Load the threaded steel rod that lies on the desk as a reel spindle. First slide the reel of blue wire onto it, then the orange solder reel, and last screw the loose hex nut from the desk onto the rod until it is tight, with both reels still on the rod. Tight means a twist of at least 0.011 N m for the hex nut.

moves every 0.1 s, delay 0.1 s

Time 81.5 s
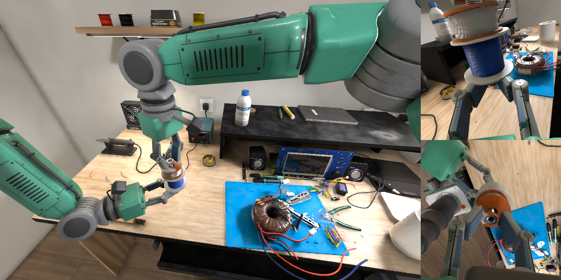C535 R475567324500600499552501585025e556505299 L474592324591500541541500409010e384518307

R502498499500444500500e499513505
R501499498500445500500e498516506
R501499499500444501500
R501499499500444500500e499511503
R502498499501445500500e499512504
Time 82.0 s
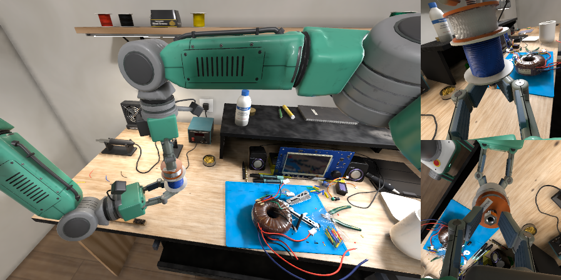C535 R475567324500600499456501590025e557512302 L474592323591500541541500409010e384518307

R501499498501445500500
R501499499500444500500e498511503
R501498498500444500500
R501498498500444500500e498512503
R501498498500444500500
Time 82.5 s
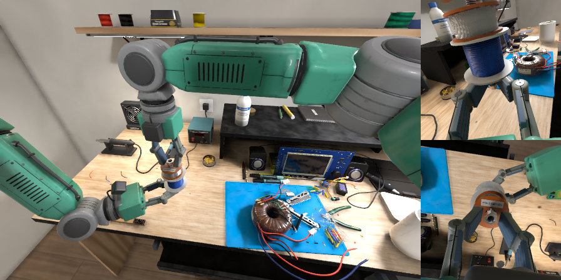C535 R475568324501600500401501511025e557516303 L474593324591500541541500409010e384518307

R501499499500444500500e498510502
R501499499500448500500
R501499498500467500500
hold
R501498499500498500500
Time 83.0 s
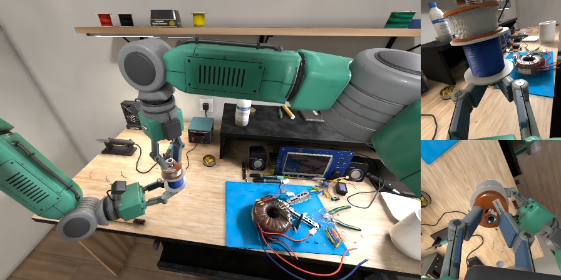C535 R475568324500600500429501430025e558519304 L474592323591500541541500409010e384518307

R501498499500500500475
hold
hold
hold
hold
